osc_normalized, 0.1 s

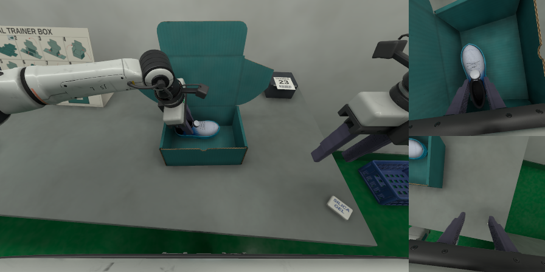R 334 -290 176, 9 0 -100, 0 -100 0, 60. L 523 53 66, 27 -17 -95, -96 -1 -28, 36. Base. Head 0 52. Camera 146 0 483, 62 0 -78, 0 -100 0

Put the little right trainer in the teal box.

[0.000, 0.000, 0.000, 0.000, 0.000, 0.000, 0.06, -0.004, 0.002, -0.005, 0.000, 0.000, 0.000, 0.03, 0.000, 0.000, 0.000, 0.000, 0.000]
